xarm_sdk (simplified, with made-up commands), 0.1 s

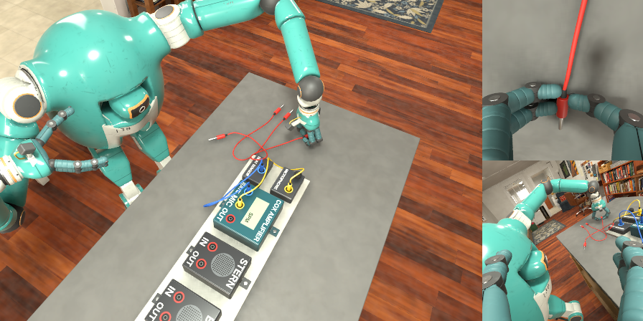R 301 -175 263, 0 99 -13, 92 -6 -40, 126, tips 0 -75 146, 12 74 147, -12 74 147. L 534 413 0, 4 13 -99, -97 24 0, 8, tips 0 14 129, 12 -9 129, -12 -13 130. Base. Camera 906 -242 849, -43 40 -81, 68 74 1
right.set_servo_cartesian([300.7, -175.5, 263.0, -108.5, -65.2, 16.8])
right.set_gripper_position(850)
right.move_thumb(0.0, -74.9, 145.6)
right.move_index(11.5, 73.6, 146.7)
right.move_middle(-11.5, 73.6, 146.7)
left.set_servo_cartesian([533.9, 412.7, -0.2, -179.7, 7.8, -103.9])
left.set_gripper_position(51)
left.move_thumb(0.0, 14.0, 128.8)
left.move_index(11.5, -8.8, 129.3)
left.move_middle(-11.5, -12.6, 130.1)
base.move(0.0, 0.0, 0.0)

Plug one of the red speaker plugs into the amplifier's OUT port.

right.set_servo_cartesian([300.8, -175.4, 262.9, -108.6, -65.2, 16.8])
left.set_servo_cartesian([533.9, 412.0, 14.3, -180.0, 8.0, -104.2])
left.set_gripper_position(0)
left.move_thumb(0.0, 0.5, 120.8)
left.move_index(11.5, 1.7, 124.3)
left.move_middle(-11.5, -1.1, 124.1)
base.move(0.0, 0.1, 0.0)
